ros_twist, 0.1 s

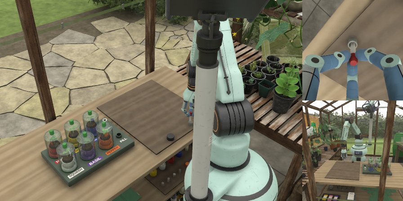R 326 -217 84, 0 0 -100, 97 25 0, 9, tips 0 -12 145, 12 6 146, -10 5 146. Base. Camera -423 753 1076, 58 -55 -60, -68 -73 1

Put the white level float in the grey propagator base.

twist: {linear: {x: 0.022, y: 0.030, z: 0.163}, angular: {x: 0.00, y: 0.00, z: 0.05}}
gripper: {position: 0.000}
thumb: {thumb_x: 0.000, thumb_y: 0.000, thumb_z: 0.000}
index: {index_x: 0.000, index_y: 0.000, index_z: 0.000}
middle: {middle_x: 0.000, middle_y: 0.000, middle_z: 0.000}
cmd_vel: {linear: {x: 0.000, y: 0.000}, angular: {z: 0.00}}
